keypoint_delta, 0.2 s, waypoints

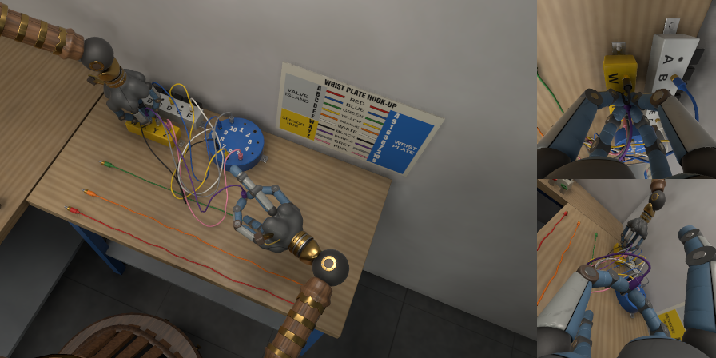R -18 1053 483, -72 17 67, 68 0 73, 7, tips 0 -8 162, 115 0 177, -1 18 162, -116 0 177. L -314 1166 799, 24 97 3, -38 6 92, 8, tips 0 15 178, 13 0 175, -1 -12 178, -15 0 175. Base. Camera 1243, 4 89 45, 100 -5 0

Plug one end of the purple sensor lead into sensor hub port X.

R500500500504500505495500496t500507495i500500500m501487491r500500500 L500503500503500492497501506t500486492i487500493m501520488r513500493 B500500500
